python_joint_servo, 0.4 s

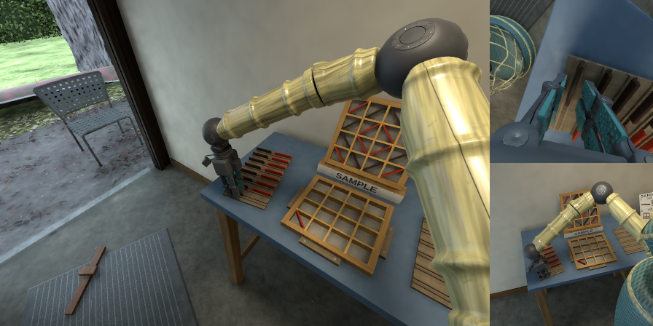R joints 118 2 53 94 120 70 3, 700 88 40, -7 -19 -98, 95 -33 0, 26. Torso joints 592. Base. Camera 172 -45 608, 76 13 -64, 14 -99 -4
arm.servo_j([2.059, 0.034, 0.932, 1.643, 2.086, 1.227, 0.055])
arm.gripper.move(0.026)
torso.move(0.592)
base.move(0.000, 0.000, 0.000)

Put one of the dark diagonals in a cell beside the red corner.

arm.servo_j([2.060, 0.034, 0.932, 1.645, 2.086, 1.226, 0.057])
arm.gripper.move(0.002)
